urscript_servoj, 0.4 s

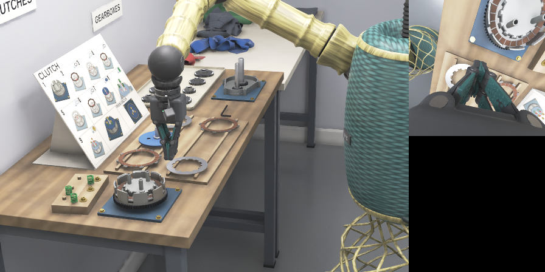R joints 120 21 69 103 116 76 0, 676 63 89, 1 0 -100, 96 -29 1, 0. Torso joints 485. Base. Camera 714 1639 793, -7 -92 -39, -100 9 -3
servoj([2.0958, 0.3700, 1.2050, 1.7954, 2.0166, 1.3236, 0.0077])
rq_move(255)
set_torso([0.485])
set_base([0.000, 0.000, 0.0000])

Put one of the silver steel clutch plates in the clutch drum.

servoj([2.1054, 0.3907, 1.2007, 1.8234, 2.0199, 1.3235, 0.0243])
rq_move(164)
set_base([0.000, 0.000, -0.0004])
